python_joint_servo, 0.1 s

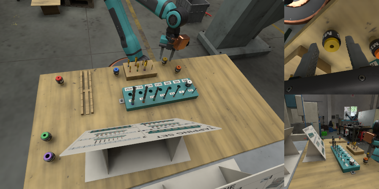R joints -21 -43 139 -8 80 62, 255 42 57, 12 -10 -99, 64 77 0, 47. Camera 751 -438 627, -46 33 -83, 45 89 11
arm.servo_j([-0.364, -0.747, 2.417, -0.138, 1.395, 1.082])
arm.gripper.move(0.047)

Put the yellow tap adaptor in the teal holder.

arm.servo_j([-0.361, -0.745, 2.449, -0.139, 1.361, 1.084])
